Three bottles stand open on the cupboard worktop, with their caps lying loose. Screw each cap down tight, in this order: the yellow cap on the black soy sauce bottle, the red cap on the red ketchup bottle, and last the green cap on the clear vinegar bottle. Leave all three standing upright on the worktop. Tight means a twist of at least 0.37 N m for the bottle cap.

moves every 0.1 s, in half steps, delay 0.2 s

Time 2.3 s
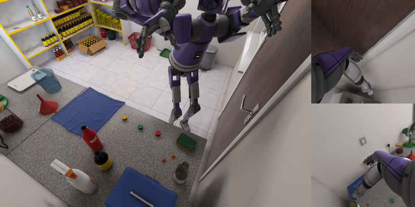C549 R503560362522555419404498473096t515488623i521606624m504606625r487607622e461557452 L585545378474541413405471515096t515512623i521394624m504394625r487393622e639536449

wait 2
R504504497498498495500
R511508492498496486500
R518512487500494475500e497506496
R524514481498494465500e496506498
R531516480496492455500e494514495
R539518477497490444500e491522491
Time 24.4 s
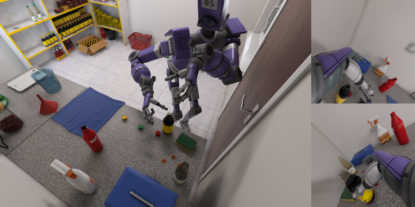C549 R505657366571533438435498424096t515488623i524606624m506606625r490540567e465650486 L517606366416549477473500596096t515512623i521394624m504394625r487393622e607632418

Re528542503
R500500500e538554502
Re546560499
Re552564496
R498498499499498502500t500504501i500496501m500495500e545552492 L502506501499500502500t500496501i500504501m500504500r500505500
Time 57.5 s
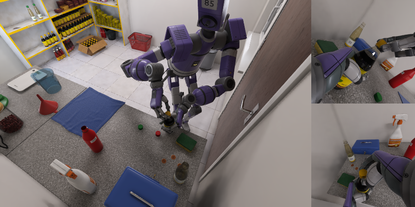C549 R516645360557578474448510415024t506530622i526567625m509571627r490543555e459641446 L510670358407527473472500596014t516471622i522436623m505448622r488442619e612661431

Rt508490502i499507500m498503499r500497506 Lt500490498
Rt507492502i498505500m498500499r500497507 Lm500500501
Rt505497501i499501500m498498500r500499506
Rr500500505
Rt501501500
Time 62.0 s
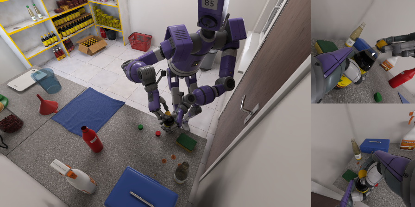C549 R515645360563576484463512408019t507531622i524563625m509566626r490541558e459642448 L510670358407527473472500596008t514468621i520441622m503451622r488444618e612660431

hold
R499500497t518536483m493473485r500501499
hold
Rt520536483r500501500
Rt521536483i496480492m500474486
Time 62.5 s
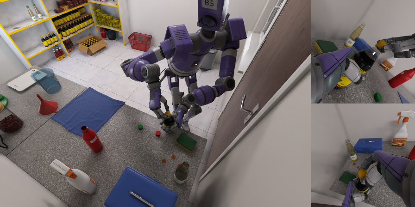C549 R515645360561576480455512411018t507532622i525563625m505567626r490542556e459641448 L510670358407527474473500596008t514468621i521440622m504451622r487443619e612660431

Lr501504499
Rt522536482i496479491m503476488
Rt515528489i496483493m505483492 Lt503473490i499513496m501505498
Rt505510498i498494498m503495498 Lt503478493i499510497m501504499r500502499
Rt498499500i499500500m501503501 Lt502481495i499509498m501503499
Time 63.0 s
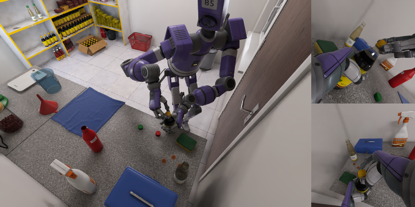C549 R515645360561576480456512411016t510532622i527564626m499561624r490543556e459641448 L510670358407527474473499596008t515468621i521440622m504451622r488444619e613660431

Rt499499500i499501500m499502501 Lt501483496i500507499m501503499
Rt500498500i499501500m499503501 Lt501484496i500507499m500503499r500501500
Rt501498500i499502500m499503500 Lt500484496m500502499
Rt502494500i499506499m500506500r500499501 Lt500484496i500508498
Rt505492501i499507499m503506500r500499505 Lt500485497i500507498m500502499r500501500
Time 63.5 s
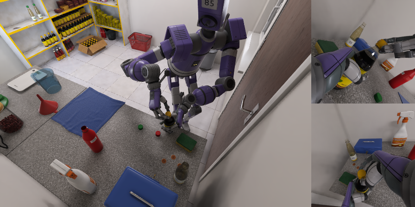C549 R515645360561576479455512412023t508529622i526567626m500566625r490543556e459641448 L510670358407526473472500596012t516471622i521438623m504450623r488443619e612661431

Rt507492501i499505499m504504500r500497507
Rt505497501m503502500r500498507 Lt500485497
Ri499500500m503501500r500499505
Rt501501501r500500503
Rm502501500
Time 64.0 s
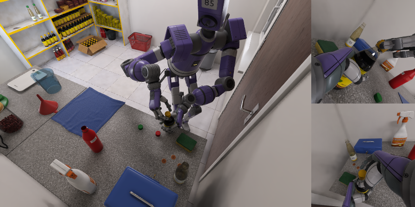C549 R515645360561576479454512412037t514521624i524573625m504572625r490540564e459641448 L510670358408526472471500596013t515472623i522438623m504449623r488443620e612661431

Rr500500501
Rm501500500
hold
Le493516514
Le483530527
Lt501484497m500502500e477536535
Le472536540
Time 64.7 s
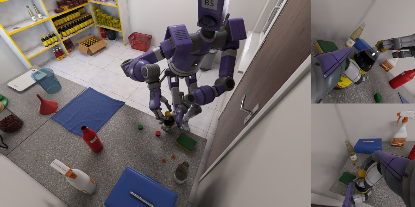C549 R515645360561576479454512412036t515521624i524573625m506572625r490540566e459641448 L510670358408526472471500596013t515472623i522438623m504449623r488443620e611663434

Li499506499e471532539
hold
hold
hold
R497502501500500496500t500503500i500498500m500497500
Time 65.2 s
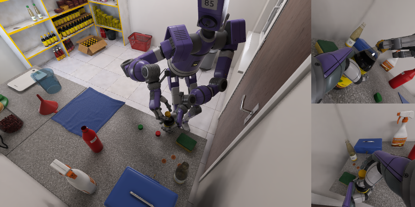C549 R515645360561576479454512412036t515521624i524573625m506572625r490540566e459641448 L510670358408527473472500596014t515472623i521438623m504448624r488443620e606669440

R495502502501500494500t500505500i500496500m500495500
R495502502m500495500
Rt500504500i500496500m500495500
Rt500504500i500496500m500495500 Lt501484496m501504498
Rt500504500m500498500
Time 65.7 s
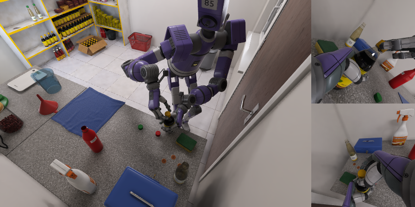C549 R514645360563574479455514412028t515526624i524569625m506568625r490540566e459643449 L510670358408526473472500596014t515472623i521438623m504448624r488443620e606669440

Rt500499500i500496501m500500499
Ri500496500
Rt501509498i499498499m500495498 Lt500489498i500505499m500502499r500501500
Rt502523493i498493497m499489497r500500497 L501502498t500496500i500502500m500501500
Rt502524493 L503502499t500501500i500499500m500499500r500499500
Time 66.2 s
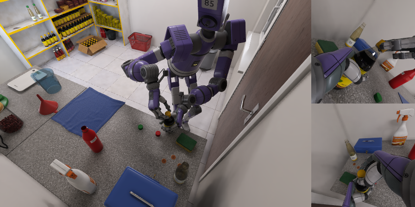C549 R514645360563574479455514412025t515525625i524565626m507566625r490540566e459643449 L510670358408526472471500596013t515472623i521438623m504449623r488443620e606669440

Ri499491497m499489496r500500497 Li500499500m500499500r500499500e507498495
Rt502523492i499489497m500488496r500500497 L503502499t500499500i500499500m500498500r500498500
Rt502524491m500488495 L504502500t500499500i500499500m500498500r500497500e511494492
Rm500488495r500500497 Lt499503500i500495500m500492500r500492500e511494492
Rt502525491i498489496m499487495r500500497 Lt499510500i499486501m500481500r500488501
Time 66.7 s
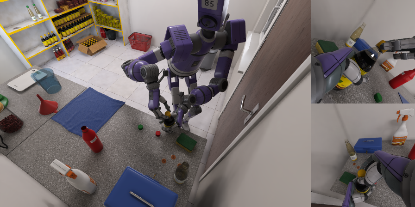C549 R514645360563574479455514412021t515529624i524565625m506565625r490540562e459643448 L510670358408526472471500596022t516477623i521434624m504447624r488441620e608668439

Ri498488496 L504502500t499518501i499477501m500474501r500484502e511496492
Rt502526491r500501497 Lt499524500i499475500m500476501r500480502e512492490
Rt502526490i499487496m500486494 L502498501t500519500i500482500m500476501r500477501
Rt502527490 L502498501t500512500i500490500m500482500r500481500e509492491
Rt502528489i498487496r500501499 Lt500504500m500488500r500487499e512492490
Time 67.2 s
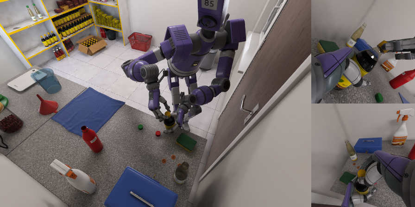C549 R514645360563574479455514412021t515529624i523565625m505565625r490541557e459643449 L511671358408526472471500596071t515498624i520407625m504418625r487419622e610667437

L504500502t500499500i500501500
Rt502529489m500485494r500502499 Le509492491
Rt502529488i498486495 L502500501
Rt502530488i498485495m500484493 L503498499e510490489
L506498501e515492490
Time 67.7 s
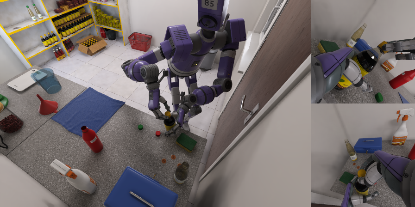C549 R514645360563574479455514412021t515530624i523565625m506565625r490543556e459643449 L512670359408526472471500596086t515504624i521403625m504403625r487402621e612665435

Rt502531487 L512496504e520490488
L527492509e538488488
L543486513e558484483
L555482515e572480483
R500496500 L559478517500500500500e571484490
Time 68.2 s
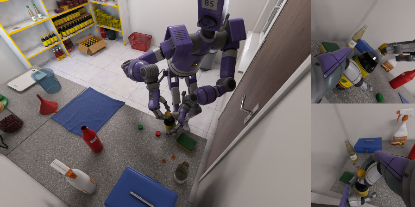C549 R514645360563574479455514412021t515530624i523565625m507565625r490544555e459643449 L516669360408526472471500596086t515504624i521403625m504403625r487402621e620662432

R500480500 L554464517500496500500e555494502
R498464499 L548452516500488500500
R487452491497504501500 L539428516500478500500e514494498
R472456481499512502500t506531487m498482492 L530410516500468500500e501466476
R451470468500520504500 L525402513500466500500e495434454
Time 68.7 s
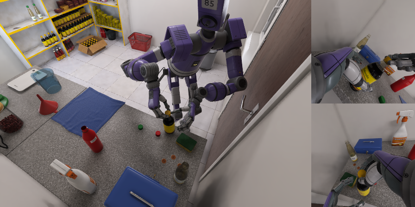C549 R514641360563575479455514412020t512530624i523564625m507565625r490544555e459640446 L530660364409526467465500594086t515504624i521403625m504403625r487402621e633660431

R434486454502526505500 L521408511500468500500e487426452
R428498449501530507500 L515430510500474500500e485438463
R424498447500532509500 L510450507498482499500e487450473
R427498450500532509500 L505476503e494470486
R428496449499532506500 Le498488495
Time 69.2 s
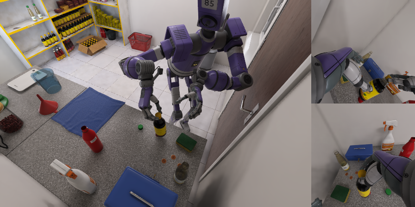C549 R499636349554578467437512423020t513530624i523564625m505565625r490544555e457632442 L536639366421526444442500582086t515504624i521403625m504403625r487402621e630645421

R428496449499530506500
R424498447500532509500
R425496445500532509500
R427498446500532509500
R428496449498530508500t506531487
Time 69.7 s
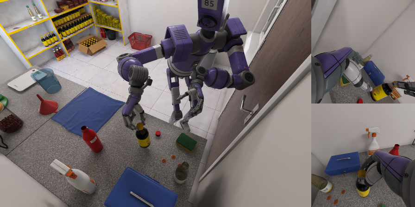C549 R479636335537581455417507444020t513530624i523565625m505565625r490544555e457620437 L537637366422526443441501581086t515504624i521403625m504403625r487402621e630643421

R429498449498530508500
R443502459499526506500
R457508466500520504500
R474514480500512504500
R487520491
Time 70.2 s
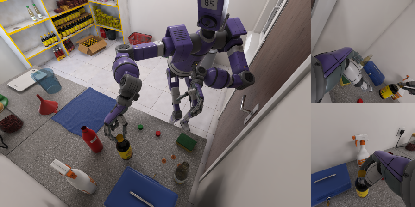C549 R461637322520583447406501466020t514530624i523565625m505564625r490544555e460604429 L537637366422526443441500581086t515504624i521403625m504403625r487402621e630643421

R496522498500502500500
R499522502
R501522503
R500522500
R500512500
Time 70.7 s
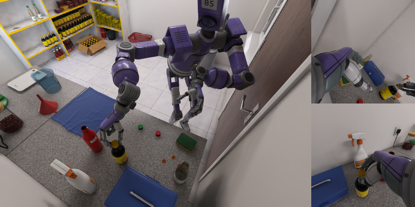C549 R458643320517583447405501470020t514530624i523565625m505564625r490544555e461604428 L537637366422526443441500581086t515504624i521403625m504403625r487402621e630643421

hold
R501500503
hold
hold
R500502500t503524491i499488496m501487494
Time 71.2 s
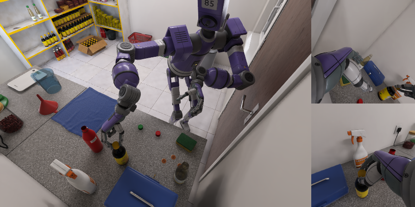C549 R458645320517583447405500470020t515530624i523565625m505564625r490544555e461604428 L537637366422526443441500581086t515504624i521403625m504403625r487402621e630643421

Rt501508498i500496499m500496499
Rt500499500i500501500m500501500
Ri499502500
Rt500499500i499502500m500502500
Rt500499500i500502500m499502500
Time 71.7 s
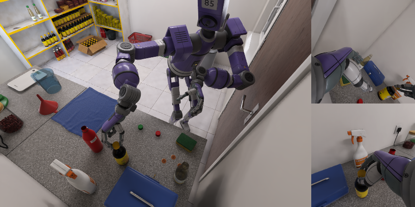C549 R458645320517583447405500470024t515527624i524566625m505565625r490544555e461604428 L537637366422526443441500581086t515504624i521403625m504403625r487402621e630643421

Rt500494500i500506500m500506500r500499502
Rt499489499i500509500m501509500r500499505
Rt500492499r500499505
Rt500496500i501503500r500499505
Rr500499505
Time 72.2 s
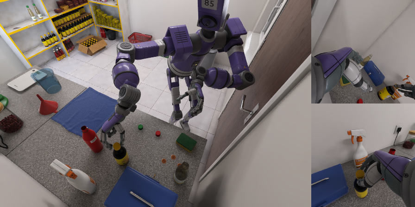C549 R458645320517583447405500470039t515519624i523574625m505573625r490542559e461604428 L537637366422526443441500581086t515504624i521403625m504403625r487402621e630643421

R500498500m501500500r500499504
Rt500501500r500499503
R499494502r500499502
R497488505
R496474512
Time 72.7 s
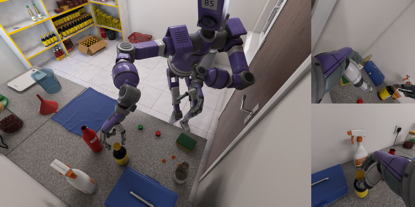C549 R458645320517583447405500470043t515518624i524575625m506575625r490541565e461604428 L537637366422526443441500581086t515504624i521403625m504403625r487402621e630643421

R496460516
R494446520
R492434523
R492430523
R492428523
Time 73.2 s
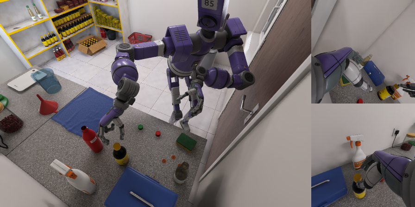C549 R457635324517583447405500470043t515518624i524575625m506575625r490540566e459607431 L537637366422526443441500581086t515504624i521403625m504403625r487402621e630643421

R494442520
R495460513
R497482505
R499492502
hold
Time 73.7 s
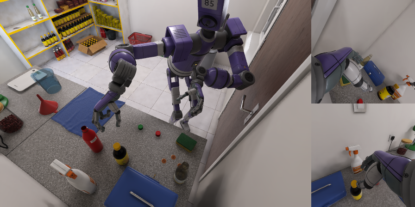C549 R455621328517583447405501470043t515518624i524575625m506575625r490540566e458607432 L537637366422526443441500581086t515504624i521403625m504403625r487402621e630643421

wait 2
Rt500497501i500504501m500502501r500500501
Rt500488502i499513502m499510502r500498513
Rt500478501i498524501m499520502r499507537
Rt500475498i497524498m498526500r497544553
Rt500482497i498516497m498521499r498561542
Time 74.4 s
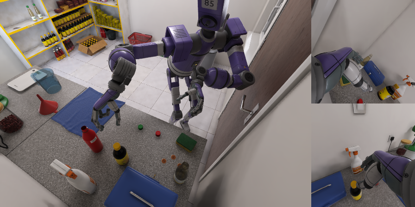C549 R455620329517583447405500470058t515510626i524584627m506581627r490538574e458607432 L537637366422526443441500581086t515504624i521403625m504403625r487402621e630643421

Rm499512498r499552518
Rr499527501
Rr500513498
R499502502499502502500t500502501i500497501m500498500r500501498
R493508514494502499500t500504501i500495501m500495500r500498499
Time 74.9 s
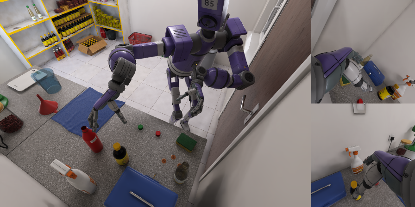C549 R455620329517583447405500470096t515488623i521605624m504606625r488601623e458607432 L537637366422526443441500581086t515504624i521403625m504403625r487402621e630643421

R484516530488504498500t500504501
R470528552478506495500t500505501i500496500m500495500r500498500e492626541
R460534567471508494500t500504501i500499500m500499500
R453542577467508494500t501515503i499493502m500497501
R453546577465510493500t500501500i500499500m499500500
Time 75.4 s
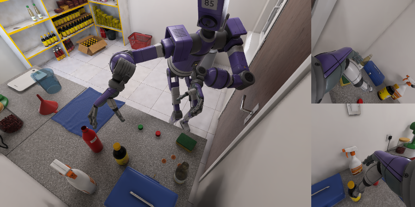C549 R451624336517576437404499473092t515493624i521599626m504600625r488600622e457629440 L537637366422526443441500581086t515504624i521403625m504403625r487402621e630643421

R453550568465510493500t500509502i500493501m500496500
R452554556467510494500t500519501i500488501m500492500
R450560544467510494500t500495498i500503499m500499500e553590562
R448562529465510493500t500498499i500502499m500499500e555576549
R450568514465510493500t500484497i500510498m500504499e558566532
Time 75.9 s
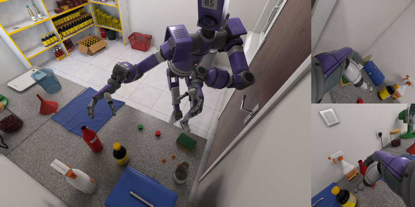C549 R439636352514552416402497482066t515511628i521588627m504594626r488599622e469661457 L537637366422526443441500581086t515504624i521403625m504403625r487402621e630643421

R452572502465510493500e560558515
R455572495467510494500m500502500e555548502
R459564492471510496500i500501500e546536495
R469552495477508497500
R478536495484506496500
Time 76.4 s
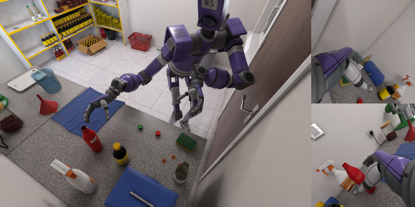C549 R426652354509524403400499491088t515496625i521598625m504598625r488599622e483675461 L537637366422526443441500581086t515504624i521403625m504403625r487402621e630643421

R489516499492502498500
hold
hold
hold
hold
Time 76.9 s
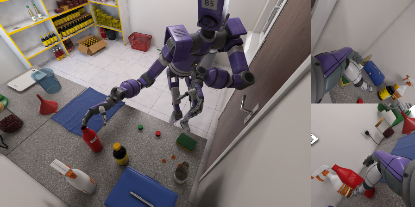C549 R422658353506514401400500494088t515496624i521598625m504598625r488599622e485676460 L537637366422526443441500581086t515504624i521403625m504403625r487402621e630643421

R501506480t500502500i500497500m500497500r500497500
R501512460t500505500i500495500m500495500r500495500
R503516438r500495500
R503518429t500504500i500496500m500495500r500495500
R506516424t500503500i500498500m500499500
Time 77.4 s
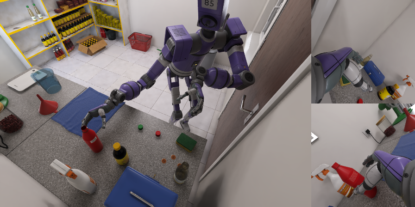C549 R422660346506514401400500494079t515500625i521594625m504594625r488595622e485676453 L537637366422526443441500581086t515504624i521403625m504403625r487402621e630643421

R506514429t500515501i500492501m500496500
R505512439t500503500i500498500m500499500
R503508452t501513500i500492500m500495500
R503506461t500493499i500503499m500501500
R502504470m500501500
